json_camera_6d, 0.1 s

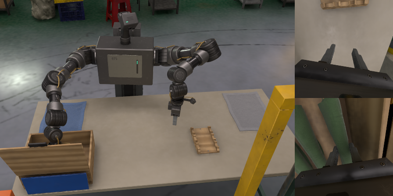R -450 368 1438, 3 94 34, 11 33 -94, 32. L 155 119 1571, -2 78 63, -19 62 -76, 50. Base. Camera 1259, 1 -78 -63
{"right": {"position": [-0.450, 0.368, 1.438], "rotation": [0.994, -0.060, 0.093, 0.108, 0.331, -0.937], "gripper": 0.032}, "left": {"position": [0.155, 0.119, 1.571], "rotation": [0.982, 0.132, -0.138, -0.190, 0.617, -0.764], "gripper": 0.050}, "base": [0.000, 0.000, 0.000]}

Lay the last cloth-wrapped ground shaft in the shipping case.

{"right": {"position": [-0.451, 0.367, 1.446], "rotation": [0.994, -0.058, 0.095, 0.109, 0.354, -0.929], "gripper": 0.000}, "left": {"position": [0.155, 0.118, 1.571], "rotation": [0.982, 0.132, -0.138, -0.190, 0.616, -0.765], "gripper": 0.050}, "base": [0.000, 0.000, 0.000]}
